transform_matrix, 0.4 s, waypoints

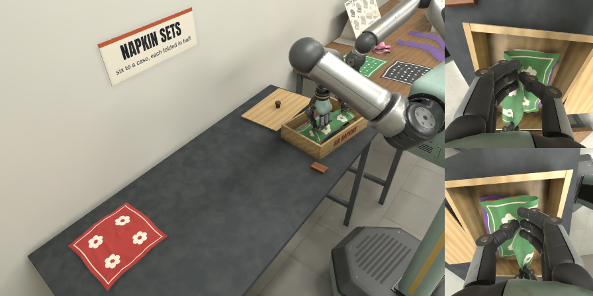R 461 -85 108, 4 -1 -100, -100 1 -4, 0, tips 0 -8 144, 23 7 146, 0 9 146, -23 7 146. L 461 107 100, 4 -1 -100, 100 0 4, 0, tips 0 8 144, 23 -7 146, 0 -9 146, -23 -6 146. Base. Camera -193 1054 934, 63 -43 -64, -62 -78 -9
right matrix: -0.007 -0.999 0.036 0.461 -1.000 0.007 -0.007 -0.085 0.007 -0.036 -0.999 0.108; gripper: 0.000; thumb: 0.000 -0.008 0.144; index: 0.023 0.007 0.146; middle: 0.000 0.009 0.146; ring: -0.023 0.007 0.146
left matrix: -0.004 0.999 0.039 0.461 1.000 0.004 -0.007 0.107 -0.007 0.039 -0.999 0.100; gripper: 0.000; thumb: 0.000 0.008 0.144; index: 0.023 -0.007 0.146; middle: 0.000 -0.009 0.146; ring: -0.023 -0.006 0.146
base: 0.000 0.000 0.000

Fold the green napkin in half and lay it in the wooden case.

right matrix: -0.006 -0.999 0.048 0.488 -1.000 0.006 0.000 -0.085 0.000 -0.048 -0.999 0.085; thumb: 0.000 -0.004 0.142; index: 0.023 0.006 0.146; middle: 0.000 0.001 0.142; ring: -0.023 0.006 0.146
left matrix: -0.004 0.999 0.048 0.485 1.000 0.005 -0.007 0.108 -0.007 0.048 -0.999 0.081; thumb: 0.000 0.005 0.143; index: 0.023 -0.006 0.146; middle: 0.000 -0.001 0.142; ring: -0.023 -0.006 0.145
